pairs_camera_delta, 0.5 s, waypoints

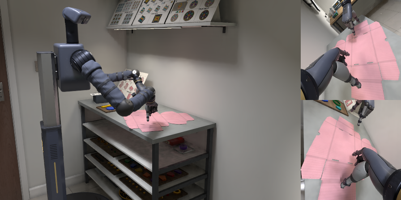R -8 115 1862, 0 97 23, 13 -23 96, 72, tips 15 -12 123, 15 106 124, 6 44 74, -10 40 66, -21 39 60. L -70 6 2115, 0 97 23, -59 -19 79, 72, tips 15 12 123, 15 -106 124, 6 -44 74, -10 -40 67, -21 -39 60. Base. Camera 1457, 0 -97 -23

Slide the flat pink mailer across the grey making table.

R: position x=+0 y=+0 z=+0 rotation rx=+0.0 ry=+0.1 rz=+0.0 grip=-1 thumb thumb_x=+0 thumb_y=+0 thumb_z=+0 index index_x=+0 index_y=+0 index_z=+0 middle middle_x=+0 middle_y=+0 middle_z=+0 ring ring_x=+0 ring_y=+0 ring_z=+0 little little_x=+0 little_y=+0 little_z=+0 | L: position x=-1 y=+45 z=+14 rotation rx=+0.3 ry=+3.4 rz=+0.5 grip=-1 thumb thumb_x=+0 thumb_y=+0 thumb_z=+0 index index_x=+0 index_y=+0 index_z=+0 middle middle_x=+0 middle_y=+0 middle_z=+0 ring ring_x=+0 ring_y=+1 ring_z=+0 little little_x=+1 little_y=+0 little_z=+0 | base forward=+0 left=+0 turn_left=+0.0
